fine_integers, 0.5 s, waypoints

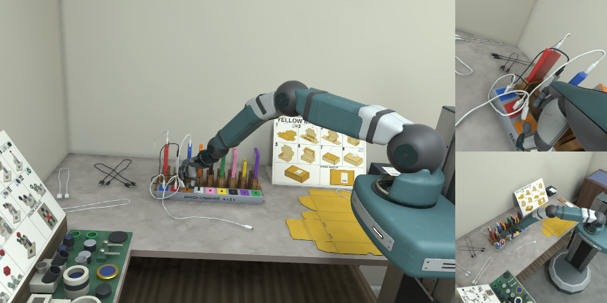R 562 -549 53, 20 3 -98, 45 -89 6, 22, tips 17 22 107, 17 73 107, 6 43 74. Base. Camera 539 741 707, -9 -93 -37, -99 6 10
56213,-54934,5334,30223,7374,3203,2160,1665,2154,10659,1654,7289,10734,627,4338,7394,0,0,0

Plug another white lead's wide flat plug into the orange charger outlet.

57611,-55017,4934,30222,7414,3187,2172,1668,2151,10660,1664,7165,10734,664,4346,7317,-7,0,6
